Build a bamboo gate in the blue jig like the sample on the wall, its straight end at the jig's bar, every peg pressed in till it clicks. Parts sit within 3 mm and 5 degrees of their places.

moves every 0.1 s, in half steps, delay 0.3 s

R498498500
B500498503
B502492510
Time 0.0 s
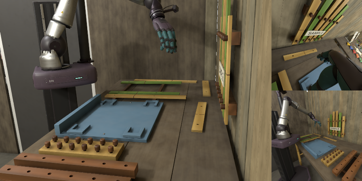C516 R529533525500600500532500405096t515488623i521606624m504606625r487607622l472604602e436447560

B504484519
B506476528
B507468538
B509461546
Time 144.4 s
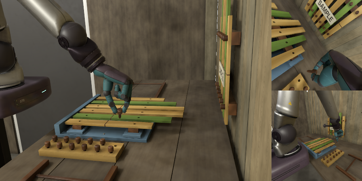C516 R480564422500599487599501510004t515533624i516558625m507545563r490542556l478542551e394446427

R494496501482516500500
R494498501484514500500
R494498499484514500500
R494498499484514500500
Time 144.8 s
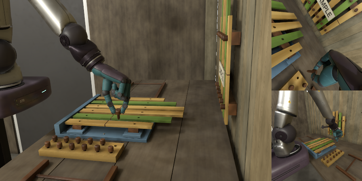C516 R479564422499597476600501500004t515533624i516558625m507545563r490542556l478542551e400442443

R494498499484514500500
R494498499484514500500
R492502499482516502500
R492502499479520504500
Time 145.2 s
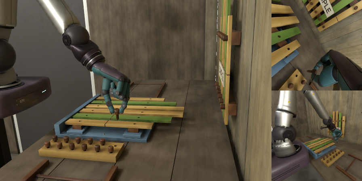C516 R478564422497595468600501492004t515533624i516558625m507545563r490542556l478542551e405442458

R492500499477522505500
R494498499475522505500
R494500499473524505500
R494506501473524507500
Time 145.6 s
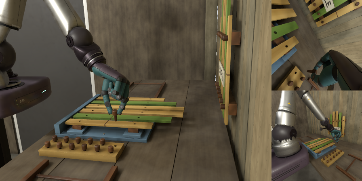C516 R477564421492592461599501483004t515533624i516558625m507545563r490542556l478542551e410445474

R496526502475522505500
R498546500481516504500
R496556498490510503500
R496554498
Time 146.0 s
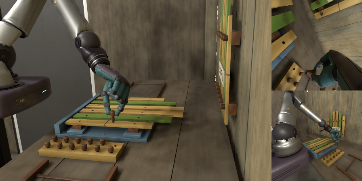C516 R476565421482584449595501468004t515533624i516558625m507545563r490542556l478542551e417459504

R496540498
R496526500498500500500
R498514500
hold
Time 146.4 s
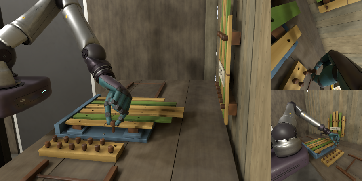C516 R476572421477580445593501463004t515533624i516558625m507545563r490542556l478542551e424475517

hold
hold
hold
hold
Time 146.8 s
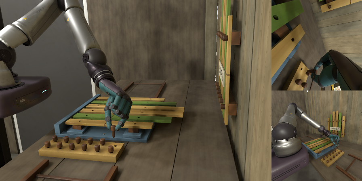C516 R475576421477580444593500463004t515533624i516558625m507545563r490542556l478542551e426477517

hold
R496498496
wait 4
R498510500
R498520500
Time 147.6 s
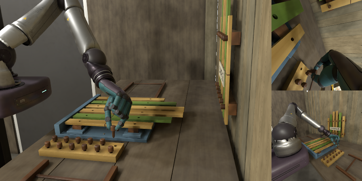C516 R475576421477580444593500463004t515533624i516558625m507545563r490542556l478542551e426476516

R500528500
R500528500
R500524500
R498520500
R498516498
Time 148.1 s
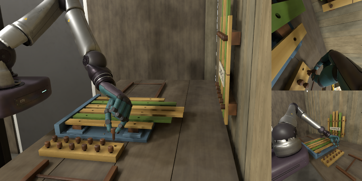C516 R475579421477580444593500463004t515533624i516558625m507545563r490542556l478542551e428477515

R498514498
R498514498
R498518500
R496520500
